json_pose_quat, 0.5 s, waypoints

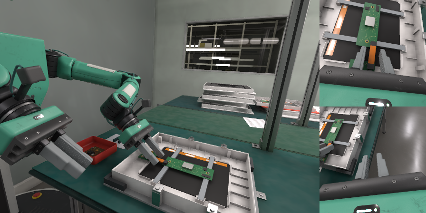R 568 -237 126, 76 8 -64, 9 -100 -1, 19. L 674 -31 33, 74 -20 -65, -27 -96 0, 31. Base. Camera 745 -466 308, -15 96 -25, 98 17 5
{"right": {"position": [0.568, -0.237, 0.126], "rotation": [0.023, -0.905, -0.040, -0.423], "gripper": 0.019}, "left": {"position": [0.674, -0.031, 0.033], "rotation": [0.055, 0.899, -0.123, 0.416], "gripper": 0.031}, "base": [0.000, 0.000, 0.000]}

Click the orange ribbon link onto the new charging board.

{"right": {"position": [0.568, -0.237, 0.125], "rotation": [0.024, -0.906, -0.040, -0.420]}, "left": {"position": [0.671, -0.029, 0.063], "gripper": 0.030}}
